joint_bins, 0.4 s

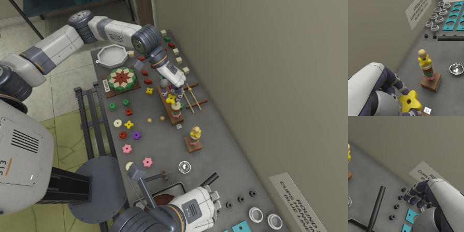R joints 101 52 -81 107 -104 78 -136, 574 -199 277, 0 0 -100, 98 20 0, 70, tips 15 5 124, 21 89 126, 4 90 126, -12 90 121, -28 92 108. L joints 86 51 -73 98 91 -64 21, 586 157 223, -13 -22 -97, -87 50 0, 14, tips 15 -25 124, 15 -64 125, 7 -44 67, -10 -41 60, -21 -41 53. Torso joints 662. Camera 536 -194 773, 7 44 -89, 98 -18 -1

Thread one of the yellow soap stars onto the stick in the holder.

128 128 128 129 128 128 129 186 128 128 128 128 128 128 128 128 128 128 128 128 128 128 128 124 112 132 89 139 125 92 0 128 124 127 129 131 127 128 127 126 128 127 126 128 127 127 128
